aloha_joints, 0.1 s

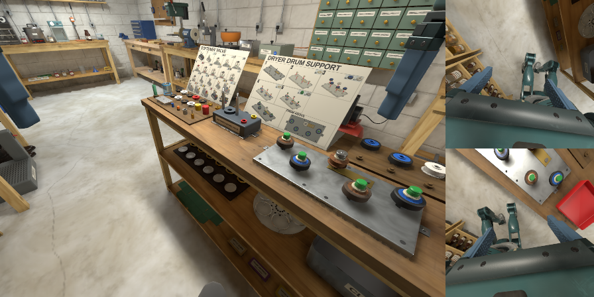R joints 152 58 -107 107 -47 115 -126, 308 -277 303, 0 0 -100, 0 -100 0, 110. L joints -6 131 43 107 140 -103 42, 309 271 302, 0 1 -100, 0 -100 -1, 110. Torso joints 263. Base. Head -3 36. Camera 116 -4 387, 81 -4 -58, -5 -100 0
[-0.102, 2.288, 0.748, 1.876, 2.451, -1.798, 0.732, 1.00, 2.651, 1.017, -1.866, 1.870, -0.827, 2.008, -2.205, 1.00, 0.263, 0.000, 0.000, 0.000, -0.047, 0.624]

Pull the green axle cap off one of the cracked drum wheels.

[-0.102, 2.290, 0.748, 1.875, 2.452, -1.798, 0.733, 1.00, 2.651, 1.018, -1.866, 1.870, -0.827, 2.009, -2.206, 1.00, 0.263, 0.050, 0.018, -0.107, -0.047, 0.624]
